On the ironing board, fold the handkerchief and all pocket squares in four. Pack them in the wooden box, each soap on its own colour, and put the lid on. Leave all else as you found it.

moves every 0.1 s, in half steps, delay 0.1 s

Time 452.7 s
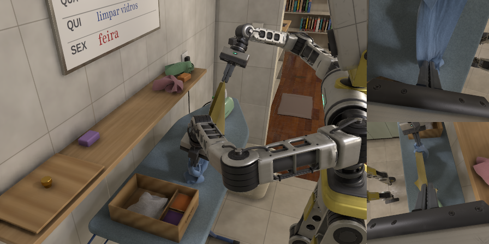C530 R545623537461580455410476537002e633599581 L512678472490595529590521462002e536616387

R506486515
R506484515
R506484517
R506484517
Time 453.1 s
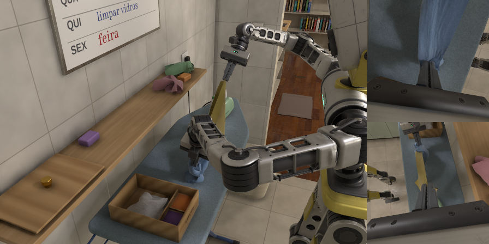C530 R546622538461580455410477537002e634599581 L512678472490595529590521462002e536616387

R506484517
R506482517
R504486515
hold
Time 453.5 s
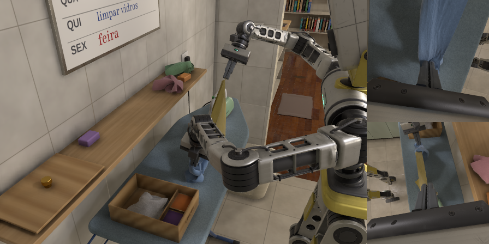C530 R546620540461580455410477537002e635599581 L512678472490595529590522462002e536616387

R503490510
hold
hold
hold
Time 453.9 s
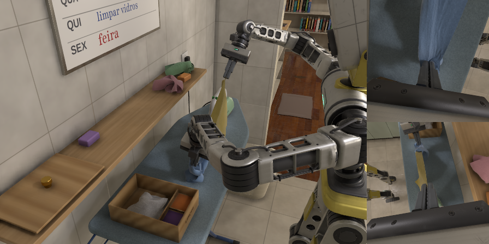C530 R546620540461580455410477537002e635599581 L512678472490595529590522462002e536616387

hold
hold
hold
hold
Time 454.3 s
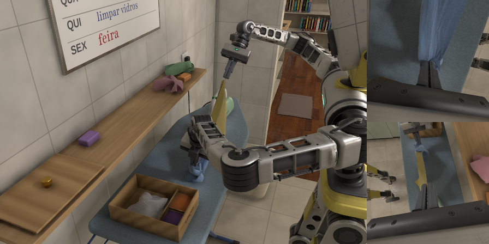C530 R546620540461580455410477537002e635599581 L512678472490595529590522462002e536616387

hold
hold
hold
hold
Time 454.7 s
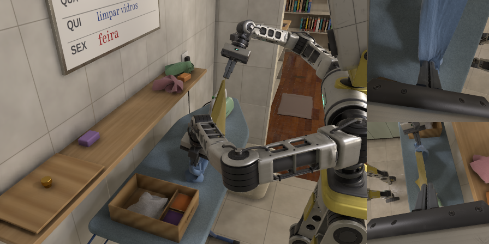C530 R546620540461580455410477537002e635599581 L512678472490595529590522462002e536616387

hold
hold
hold
hold
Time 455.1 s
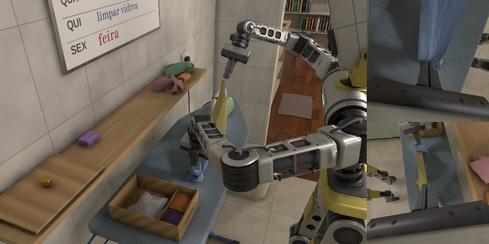C530 R546620540461580455410477537002e635599581 L512678472490595529590522462002e536616387

hold
hold
hold
hold
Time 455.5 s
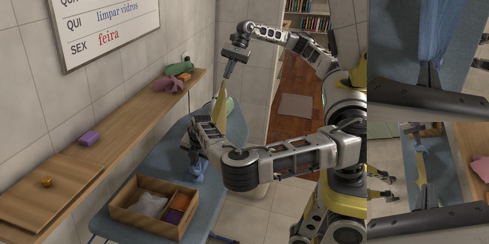C530 R546620540461580455410477537002e635599581 L512678472490595529590522462002e536616387

hold
hold
hold
hold
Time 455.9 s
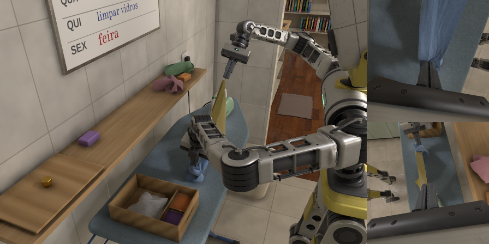C530 R546620540461580455410477537002e635599581 L512678472490595529590522462002e536616387

R503494506504498503500 L494512485492502501500
R501498504508494503500 L496510485490506503500
R500502500514488504500 L496508485487512504500e497488508
R501506496518484504500 L498506486487518506500
